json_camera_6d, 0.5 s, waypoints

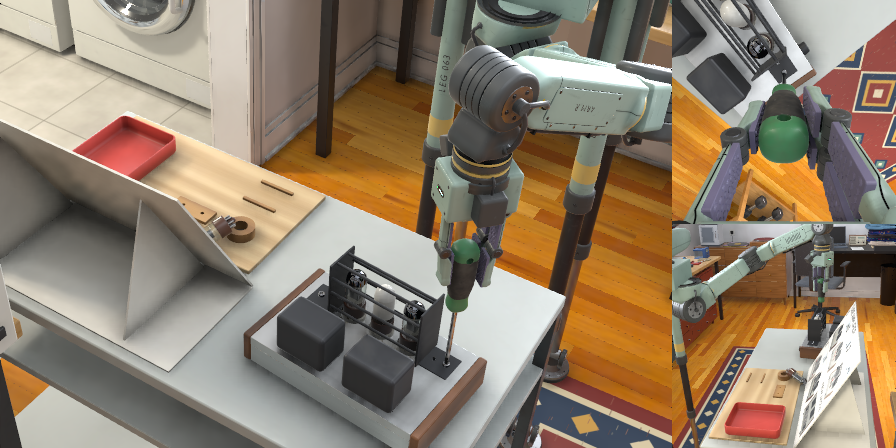R 147 49 1203, -5 76 65, 96 -15 25, 31. Base. Camera 1037, 4 -76 -65
{"arm": {"position": [0.147, 0.049, 1.203], "rotation": [-0.288, -0.634, 0.718, 0.956, -0.152, 0.250], "gripper": 0.031}, "base": [0.000, 0.000, 0.000]}

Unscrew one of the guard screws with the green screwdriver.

{"arm": {"position": [0.147, 0.051, 1.204], "rotation": [-0.659, -0.512, 0.551, 0.751, -0.406, 0.521], "gripper": 0.019}, "base": [0.000, 0.000, 0.000]}
